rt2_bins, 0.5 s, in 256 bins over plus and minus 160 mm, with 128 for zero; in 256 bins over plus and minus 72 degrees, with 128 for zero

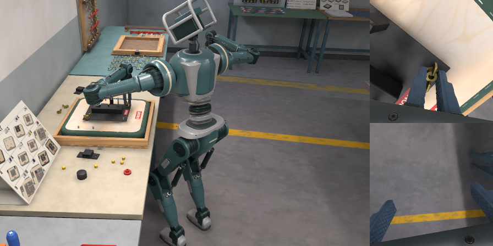R 293 -455 186, 0 0 -100, 71 70 0, 110. L 330 202 107, 0 0 -100, -31 -95 0, 15. Base. Camera -1156 1284 1030, 60 -63 -50, -71 -70 4

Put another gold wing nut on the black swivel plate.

0 128 128 128 128 128 128 0 127 127 129 128 128 128 165 128 128 128
